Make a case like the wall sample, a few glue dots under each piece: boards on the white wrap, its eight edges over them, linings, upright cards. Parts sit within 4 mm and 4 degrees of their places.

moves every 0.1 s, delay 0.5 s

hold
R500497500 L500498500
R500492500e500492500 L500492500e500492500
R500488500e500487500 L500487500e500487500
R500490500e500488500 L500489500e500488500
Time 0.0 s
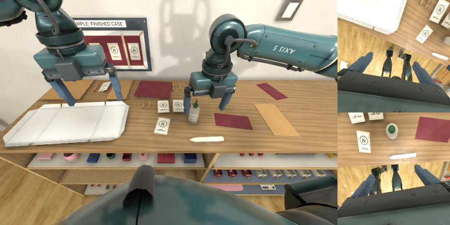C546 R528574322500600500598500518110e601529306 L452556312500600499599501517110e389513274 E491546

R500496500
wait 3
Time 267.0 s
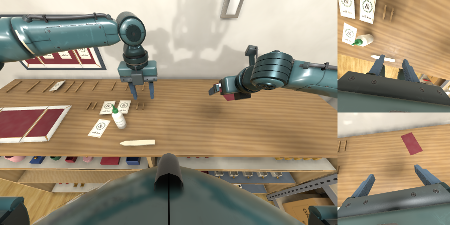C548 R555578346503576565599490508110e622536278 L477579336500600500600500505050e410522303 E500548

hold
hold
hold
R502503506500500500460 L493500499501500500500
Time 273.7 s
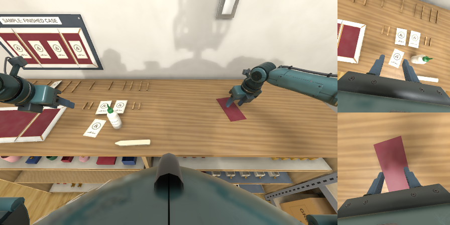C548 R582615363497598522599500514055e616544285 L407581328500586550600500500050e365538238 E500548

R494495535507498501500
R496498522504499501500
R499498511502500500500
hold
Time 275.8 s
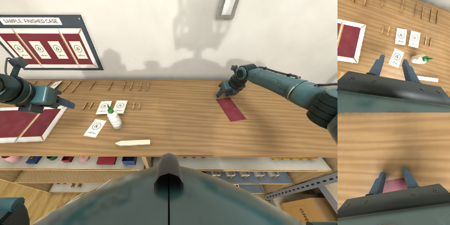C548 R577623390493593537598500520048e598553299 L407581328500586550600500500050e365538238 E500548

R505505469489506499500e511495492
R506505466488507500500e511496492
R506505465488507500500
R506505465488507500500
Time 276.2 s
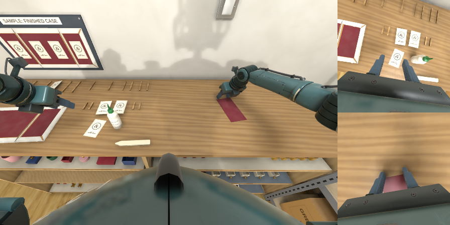C548 R577623386494593536598499519048e602552297 L407581328500586550600500500050e365538238 E500548

R506505467488507500500
R505505467489506500500
R503505466492504500500
R502505466495502501500
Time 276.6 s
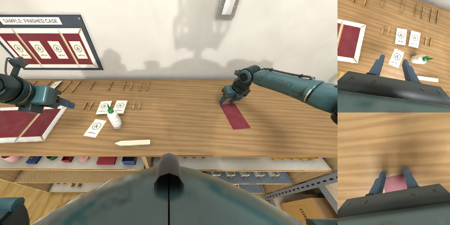C548 R580623373498597522600499509048e608548293 L407581328500586550600500500050e365538238 E500548

R501505466496501501500e515496484
R500505466496500501500
R500505466
R500505466497500501500
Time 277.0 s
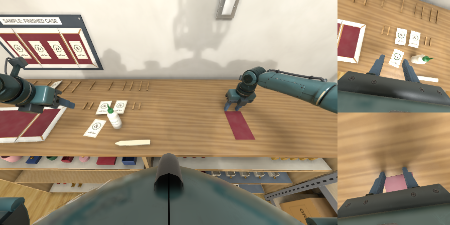C548 R582623359501600508600499500048e613547288 L407581328500586550600500500050e365538238 E500548

R500505468
R500505472498500501500
R500505478498500501500
R500505485
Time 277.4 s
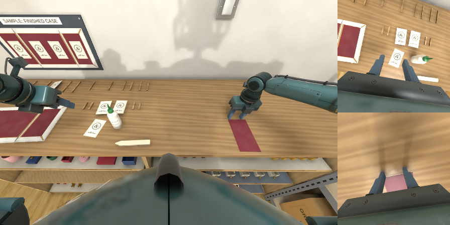C548 R582623345501600504600499500048e620545280 L407581328500586550600500500050e365538238 E500548

hold
R501504497
R501498499
R500490497499500501540
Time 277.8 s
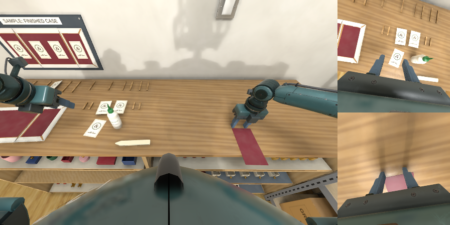C548 R582623333501600502600499500048e624545274 L407581328500586550600500500050e365538238 E500548

R499480487500500501540
R499478473500500500540
R499485459500500500540
R499494450500500500533
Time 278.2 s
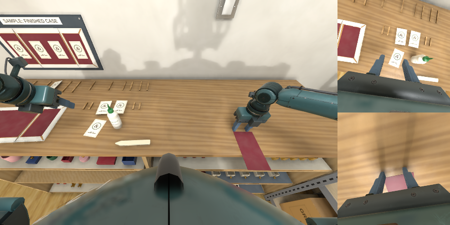C548 R582623331501600501600499500048e625545272 L407581328500586550600500500050e365538238 E500548

R499498448
R498498452
R498499465
R499500478
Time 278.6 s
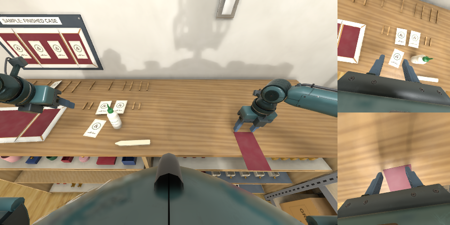C548 R582616325500600500600500500066e628543267 L407581328500586550600500500050e365538238 E500548

R500500490
R500500497
hold
hold
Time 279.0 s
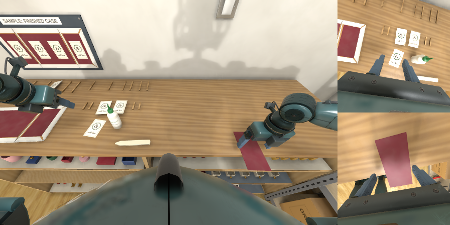C548 R581614303500600501600500500099e633541251 L407581328500586550600500500050e365538238 E500548

hold
R504507500
R507513500
R507517500
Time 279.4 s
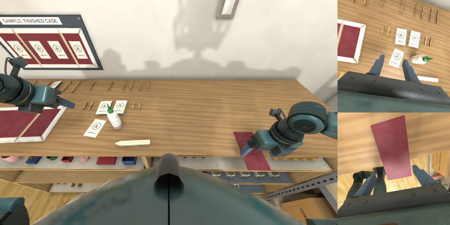C548 R581613297500600500600500500099e634541246 L407581328500586550600500500050e365538238 E500548

R505518500
R503517500
R501513500
R500508500
hold
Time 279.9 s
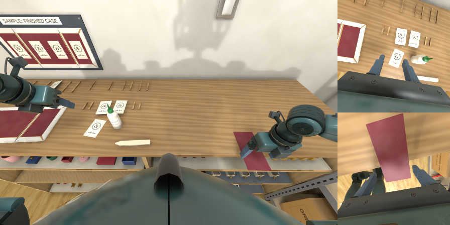C548 R583617297500600500600500500099e634541246 L407581328500586550600500500050e365538238 E500548

hold
R500499500500500500497
hold
hold
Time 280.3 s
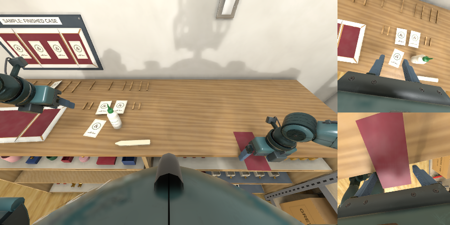C548 R584624297500600500600500500099e634542247 L407581328500586550600500500050e365538238 E500548

R500500500500500500497
hold
R500500500500500500497
hold
R500500500500500500497
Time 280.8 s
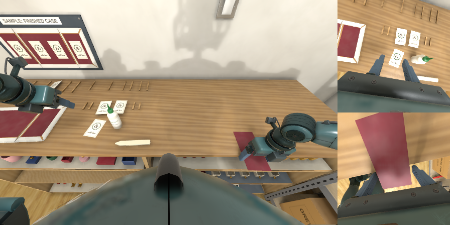C548 R584624297500600500600500500096e634542247 L407581328500586550600500500050e365538238 E500548

hold
R500500500500500500497
hold
R500500500500500500497
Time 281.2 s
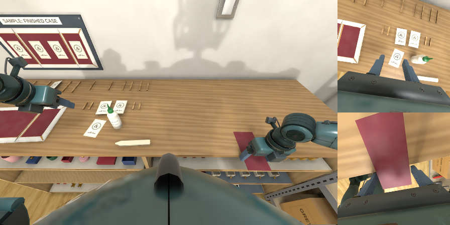C548 R584624297500600500600500500090e634542247 L407581328500586550600500500050e365538238 E500548

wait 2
R500495500
R500487500
R500475500
R500464500
R500456499
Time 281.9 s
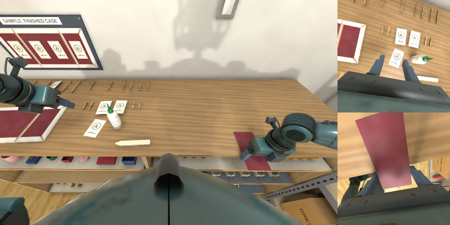C548 R584624297500600500600500500086e634542247 L407581328500586550600500500050e365538238 E500548

R499453499
R499452499
R498451500
R490454503
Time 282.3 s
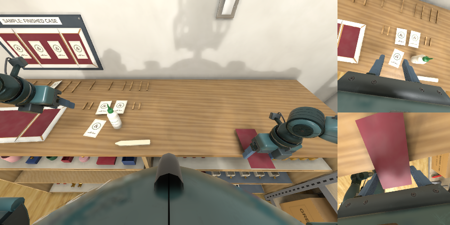C548 R584616297500600500600500500085e634541245 L407581328500586550600500500050e365538238 E500548

R479459506499499500500e496492527 Le500500501
R466471509
R458484512
R453494513499499500500
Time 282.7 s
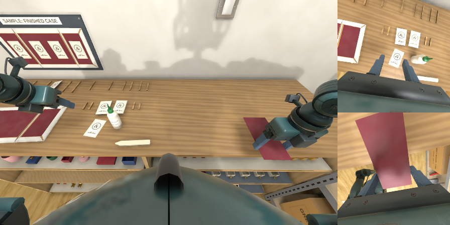C548 R584592297500600501600500500085e635538241 L407581328500586550600500500050e365538238 E500548

R452498513
R452500513e474491550
R452500513500499501500e471490546
R452500513
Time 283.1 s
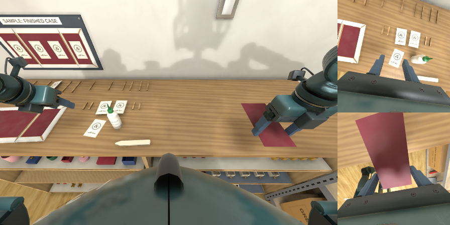C548 R571579301501600500600499500085e631534258 L407581328500586550600500500050e365538238 E500548

R452500513
R452500513
R453500513501499500500
R453500513
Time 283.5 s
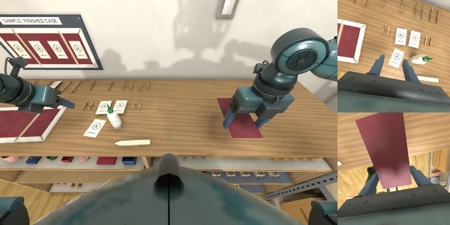C548 R552579306501600500600499501085e623531275 L407581328500586550600500501050e365538238 E500548

R452500514500499501500e455495526
R452500514500499501500e455496522
R453499513e455496518
R453500513500499500500
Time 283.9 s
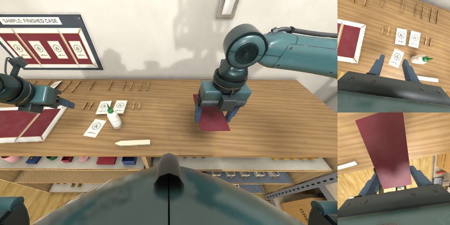C548 R529579312501600500600499503085e602528297 L407581328500586550600500501050e365538238 E500548

R453500513
R453500513500499501500
R453500513
R457500513501499501500
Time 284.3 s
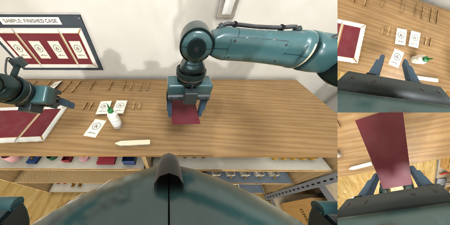C548 R510579317500600500600500504085e587527306 L407581328500586550600500501050e365538238 E500548

R462500511
R473499508e473496498
R484499505e484496498
R493500503
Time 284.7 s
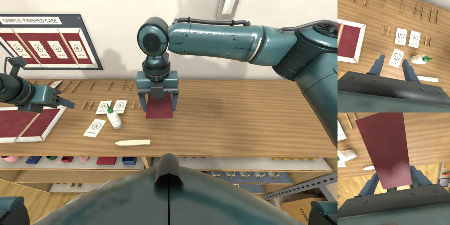C548 R487579323500600499600500505085e561527311 L407581328500586550600500501050e365538238 E500548

hold
R500500501
hold
hold
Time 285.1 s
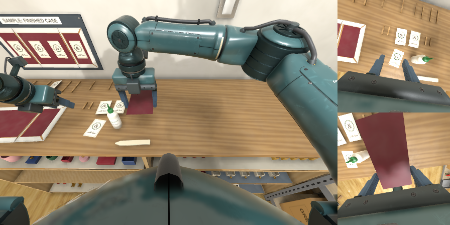C548 R475579327500600500600500506085e550526311 L407581328500586550600500500050e365538238 E500548

hold
B500502500
B500505500
B500507500
B500508500
B500509500
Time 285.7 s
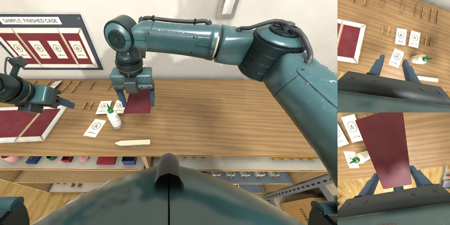C548 R474579327500600500600500506085e548526311 L407581328500586550600500500050e365538238 E500548

B500511500
B500513500
B500514500
B500516500
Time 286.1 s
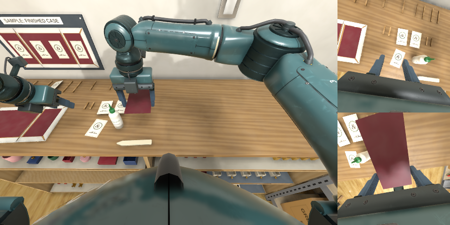C548 R474579327500600500600500506085e548526311 L407581328500586550600500500050e365538238 E500548

B500518499
B500519499
B500521500
B500522500
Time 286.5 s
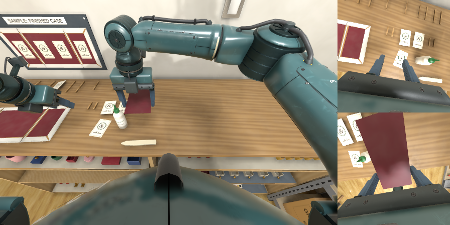C548 R474579327500600500600500506085e549526311 L407581328500586550600500500050e366538238 E500548

B500524500
B500525500
B501526500
B501528499
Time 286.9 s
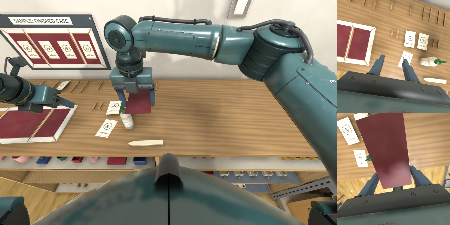C548 R474579327500600500600500506085e549526311 L407581328500586550600500500050e366538238 E500548

R500500500 B500530499
B500531500
B500531500
B500532500
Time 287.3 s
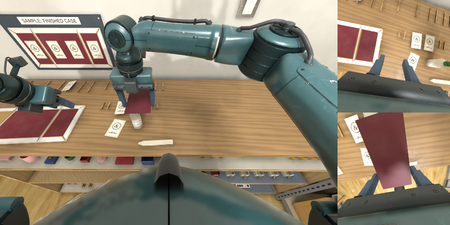C548 R474579327500600500600500506085e549526311 L407581328500586550600500500050e367538238 E500548

B500533499
B500534499
B500535500
B500537500
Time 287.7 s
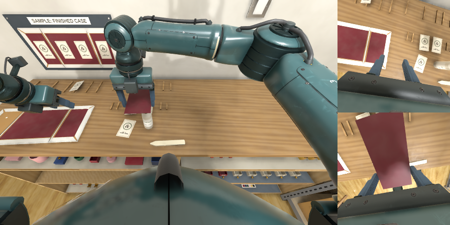C548 R474579327500600500600500506085e550526311 L407581328500586550600500500050e367538238 E500548

B500538500
B500538499
B501538499
B501539500
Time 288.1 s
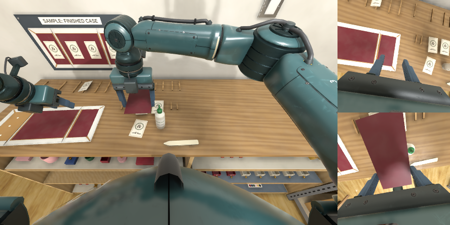C548 R474579327500600500600500506085e548526311 L407581328500586550600500500050e365538238 E500548

B500539500
B500540500
B500540499
B500541499
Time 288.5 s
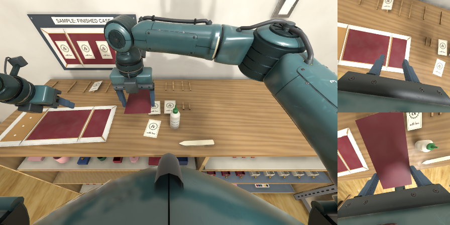C548 R474579327500600500600500506085e550526311 L407581328500586550600500500050e367538238 E500548

B500541499
B500541500
B500541500
B500541500
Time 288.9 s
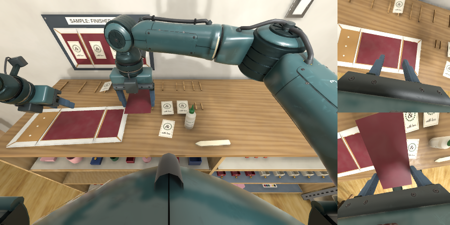C548 R474579327500600500600500506085e548526311 L407581328500586550600500500050e365538238 E500548

B501541499
B501541499
B500540500
B500540500
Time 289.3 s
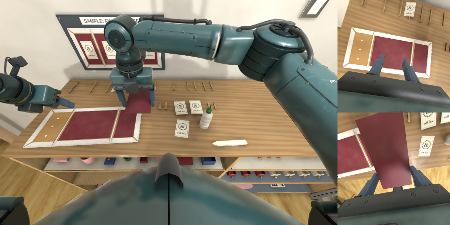C548 R474579327500600500600500506085e550526311 L407581328500586550600500500050e368538238 E500548

B500540500
B500539499
B500539499
B500538499
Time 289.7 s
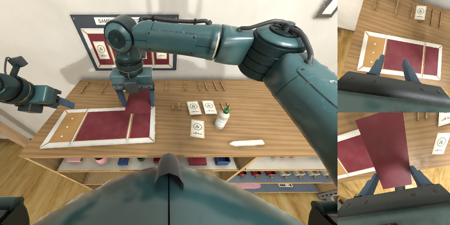C548 R474579327500600500600500506085e550526311 L407581328500586550600500500050e367538238 E500548

B500537500
B500537500
B500536500
B500535500
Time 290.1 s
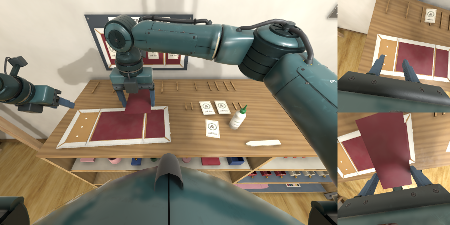C548 R474579327500600500600500506085e548526311 L407581328500586550600500500050e365538238 E500548

B501533499
B501533499
B500532500
B500531500
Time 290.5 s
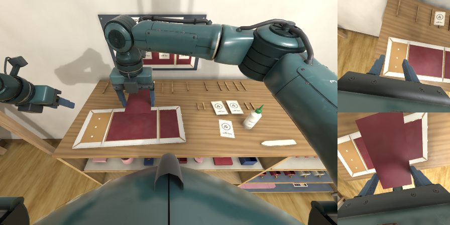C548 R474579327500600500600500506085e550526311 L407581328500586550600500500050e367538238 E500548

B500529500
B500528499
B500527499
B500526500
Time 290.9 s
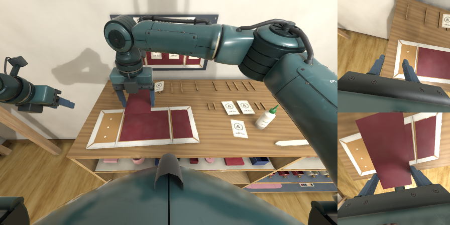C548 R474579327500600500600500506085e549526311 L407581328500586550600500500050e367538238 E500548

B500524500
B500523500
B500521500
B500520500
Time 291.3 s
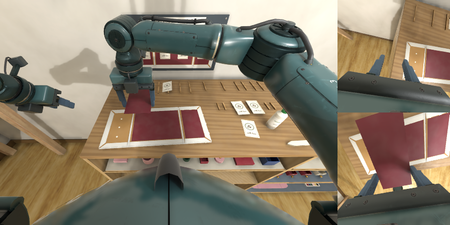C548 R474579327500600500600500506085e549526311 L407581328500586550600500500050e367538238 E500548

B500518500
B500516500
B500515500
B500514499
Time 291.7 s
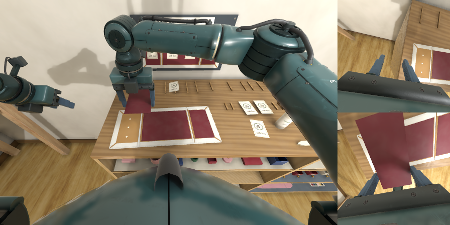C548 R474579327500600500600500506085e549526311 L407581328500586550600500500050e366538238 E500548

B500512499
B500510500
B500508500
B500506500
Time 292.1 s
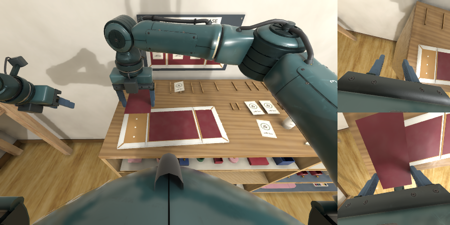C548 R474579327500600500600500506085e549526311 L407581328500586550600500500050e366538238 E500548

B500504500
B500503500
hold
hold
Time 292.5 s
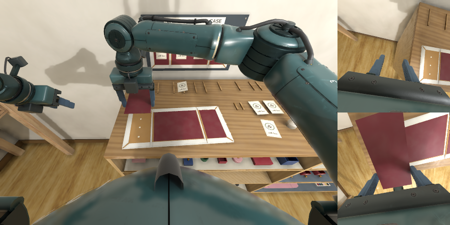C548 R474579327500600500600500506085e548526311 L407581328500586550600500500050e366538238 E500548

hold
R500504500
R499510500
R497520499
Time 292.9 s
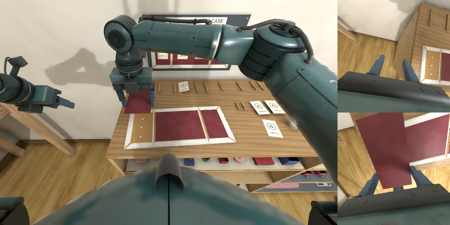C548 R474579327500600500600500506085e548526311 L407581328500586550600500500050e365538238 E500548

R496528499
R495536498
R495541499
R495543499e494520500
